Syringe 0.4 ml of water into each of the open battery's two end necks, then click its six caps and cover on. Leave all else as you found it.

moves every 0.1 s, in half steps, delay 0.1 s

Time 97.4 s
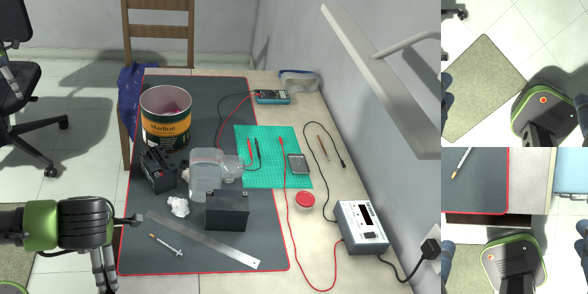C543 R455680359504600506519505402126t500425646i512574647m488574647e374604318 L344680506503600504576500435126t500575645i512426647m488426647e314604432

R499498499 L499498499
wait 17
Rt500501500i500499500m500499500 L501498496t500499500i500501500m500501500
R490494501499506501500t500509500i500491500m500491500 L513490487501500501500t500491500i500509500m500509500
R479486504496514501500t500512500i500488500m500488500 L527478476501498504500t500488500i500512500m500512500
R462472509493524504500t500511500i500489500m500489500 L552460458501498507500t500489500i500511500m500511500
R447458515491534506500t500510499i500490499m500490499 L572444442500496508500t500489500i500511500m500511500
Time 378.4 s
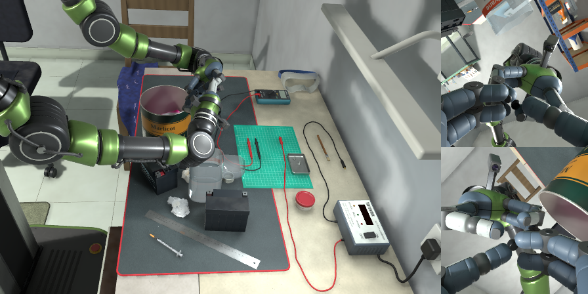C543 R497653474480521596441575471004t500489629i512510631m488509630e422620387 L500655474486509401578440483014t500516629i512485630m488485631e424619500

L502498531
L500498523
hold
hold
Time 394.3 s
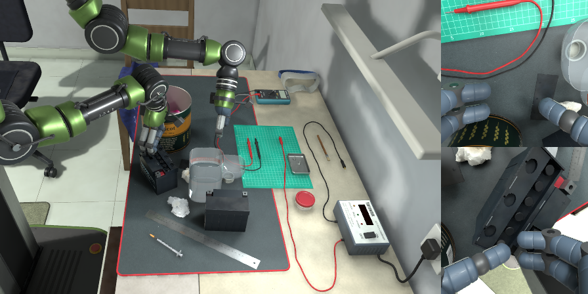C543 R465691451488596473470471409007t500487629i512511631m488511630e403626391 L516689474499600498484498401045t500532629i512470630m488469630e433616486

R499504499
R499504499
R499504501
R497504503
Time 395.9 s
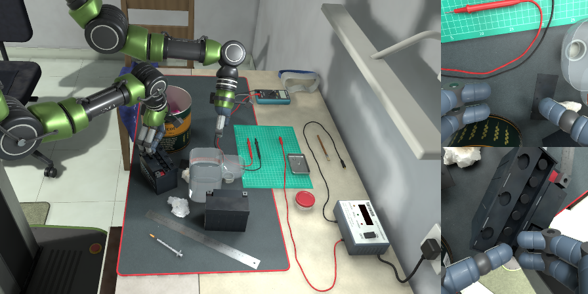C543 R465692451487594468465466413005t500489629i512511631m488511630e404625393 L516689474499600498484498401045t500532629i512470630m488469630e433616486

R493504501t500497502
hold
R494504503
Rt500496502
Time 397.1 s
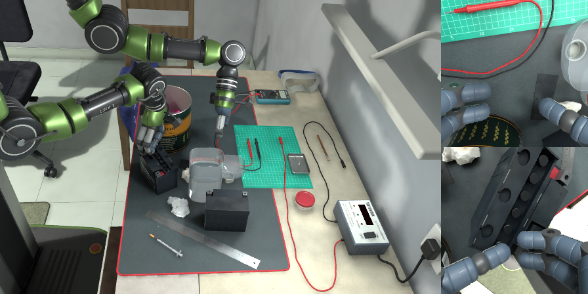C543 R464692452487594468465466413007t500487629i512511631m488511630e404625393 L516689474499600498484498401045t500532629i512470630m488469630e433616486

R500504497
R499508499
R499510501
R497510503t500499500
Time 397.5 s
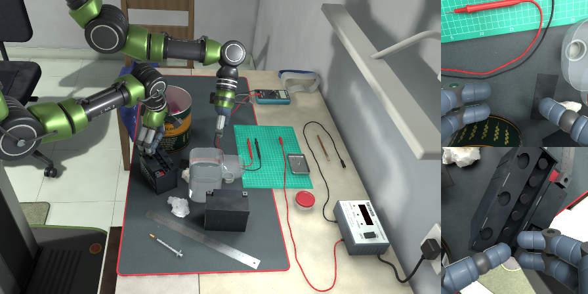C543 R464692451487594468465466413006t500488630i512511631m488511630e404625393 L516689474499600498484498401045t500532629i512470630m488469630e433616486

R497510503
hold
R497508500
hold
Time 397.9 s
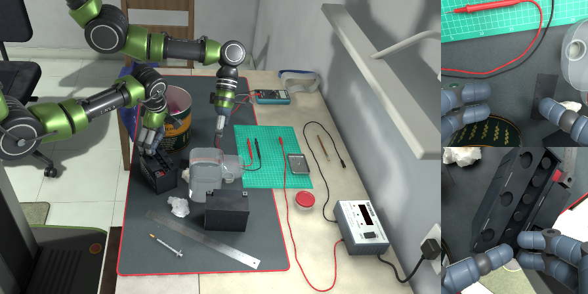C543 R464693451487594469465466413004t500490628i512511631m488511630e404625393 L516689474499600498484498401045t500532629i512470630m488469630e433616486

Rt500496503
Rt500495504
hold
R497504500t500494504 L497498500
R499492499t500494504 L490486493t500497499i500502500m500502500
R500478497t500488504i500504500m500505500 L478474483t500498500
R503468494500494500500t500478503i500512500m500513500 L458468465501500499500t500498500
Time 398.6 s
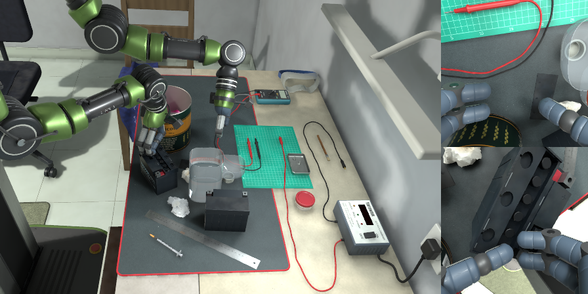C543 R464693451487594469465466413004t500490628i512511631m488511630e404625393 L515688474499600498484498401045t500532629i512470630m488469630e433616486

R504464490501488501500t500470500i500520500m500521500 L441472451t500500501i500500501m500500501
R503466480503476503500t500484498 L434500441m500501500
R505468473504466504500t500496498m500511500 L436536442
R506472469506458506500t500504499 L450564457
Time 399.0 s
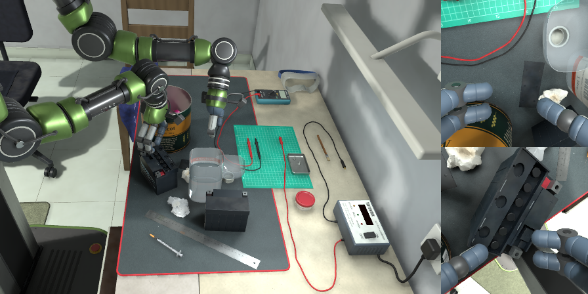C543 R465688450488594469470466411048t500463631i512527631m488528631e403626392 L509684467500600499484499401042t500530630i512471631m488471631e424621483

R509474469508454506500 L469576474
R512476472511452506500 L483574488i500501499
R512478475513452504500 L492564497
R509482478514452503500 L494544500
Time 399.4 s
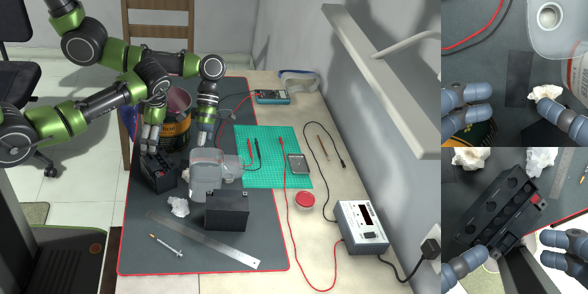C543 R467684445493595470493470405049t500466630i512532631m488532631e403626389 L503695461500600499484499401042t500530630i512471631m488471631e420623481

R509484480516452502500
R507486485520454500500
R509488489521454499500
R507492493523456498500
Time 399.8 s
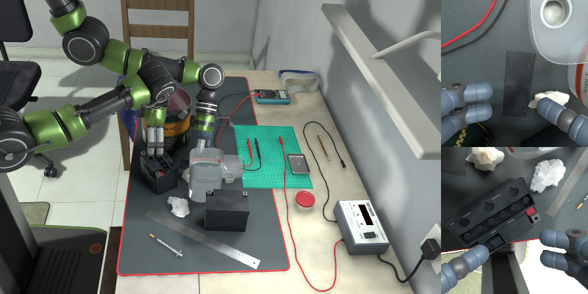C543 R469681441499597478518478404048t500466630i512532631m488532631e402627386 L502700461500600499484499401042t500530630i512471630m488471631e420623481

R507496496524456496500
R504498499526458495500
R506500500527458493500
R506500503528458492500
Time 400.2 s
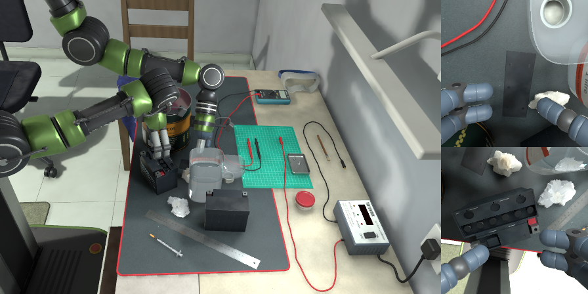C543 R471680440504600491541490409048t500466630i512532631m488532631e402627384 L502700461500600499484499401042t500530630i512471630m488471631e420623481

R506500506530460491500
R503500509531462489500
R501498510533464488500
R501498510531464486500
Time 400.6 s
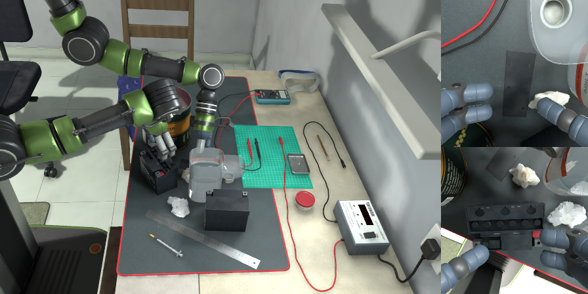C543 R472680441509599509560502420048t500466630i512532631m488532631e401628381 L502700461500600499484499401042t500530630i512471630m488471631e420623481

R501496510531466486500
R500496508527472488500
R498498507520480492500
R497500506511488495500
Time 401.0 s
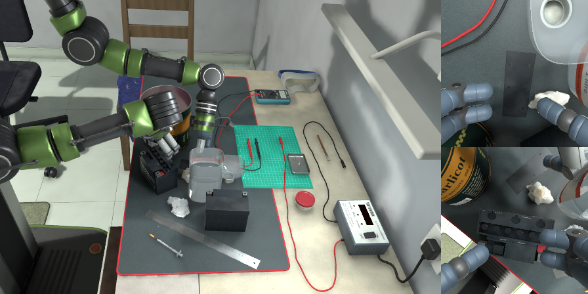C543 R472680443512595528574510434048t500466630i512532631m488532631e399628379 L502700461500600499484499401042t500530630i512471630m488471631e420623481

R499500504
hold
hold
hold
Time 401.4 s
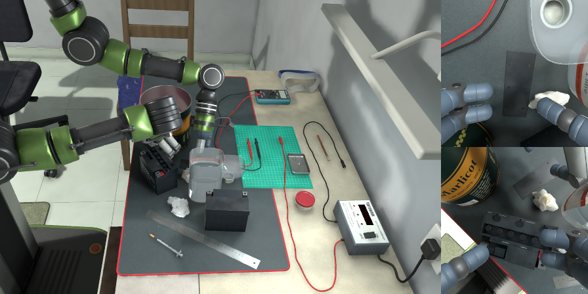C543 R472679443513593533578511438048t500466630i512532631m488532631e399628379 L502700461500600499484499401042t500530630i512471630m488471631e420623481

L499516501
L500534500499500499500
L500548500
L499552499
L499546499
